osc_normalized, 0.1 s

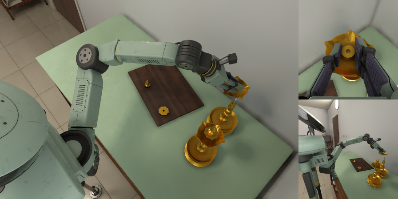R 795 -181 289, 60 -49 -63, -63 -77 1, 25. Base. Camera 278 -312 901, 34 40 -85, 75 -66 -1

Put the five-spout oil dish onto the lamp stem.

[-0.003, -0.046, -0.025, 0.004, -0.008, -0.004, 1.00, 0.000, 0.000, 0.000]
